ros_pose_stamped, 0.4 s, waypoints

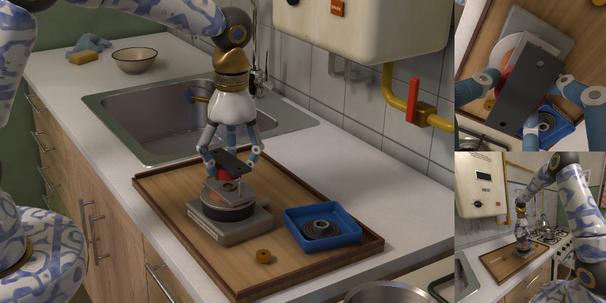R 514 28 142, 0 0 -100, 94 34 0, 44, tips 0 -43 146, 20 12 146, -20 12 146. Base. Camera 308 -961 660, 17 88 -44, 98 -20 -2
pose: {position: {x: 0.5135, y: 0.0276, z: 0.1417}, orientation: {x: -0.573, y: -0.819, z: 0.000, w: 0.002}}
gripper: {position: 0.0436}
thumb: {thumb_x: 0.0000, thumb_y: -0.0427, thumb_z: 0.1465}
index: {index_x: 0.0198, index_y: 0.0117, index_z: 0.1463}
middle: {middle_x: -0.0201, middle_y: 0.0124, middle_z: 0.1462}
base: {forward: 0.0000, left: 0.0000, turn_left: 0.000}

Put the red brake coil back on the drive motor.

pose: {position: {x: 0.5134, y: 0.0282, z: 0.1381}, orientation: {x: -0.577, y: -0.817, z: 0.007, w: 0.007}}
gripper: {position: 0.0286}
thumb: {thumb_x: 0.0000, thumb_y: -0.0189, thumb_z: 0.1403}
index: {index_x: -0.0054, index_y: -0.0030, index_z: 0.1311}
middle: {middle_x: 0.0032, middle_y: -0.0047, middle_z: 0.1312}
